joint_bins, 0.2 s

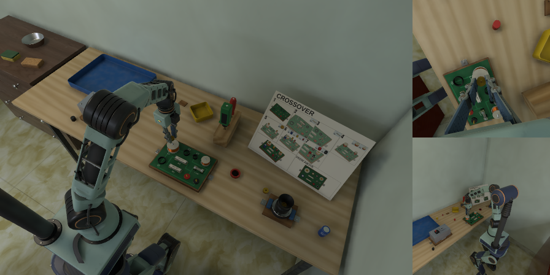R joints 38 25 45 111 -22 52 -66, 471 -14 106, 1 0 -100, 99 -12 1, 23. Torso joints 282. Base. Camera -67 -461 1010, 54 27 -80, 46 -89 1

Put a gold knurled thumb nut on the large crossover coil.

127 132 125 127 125 127 128 0 128 128 128 128
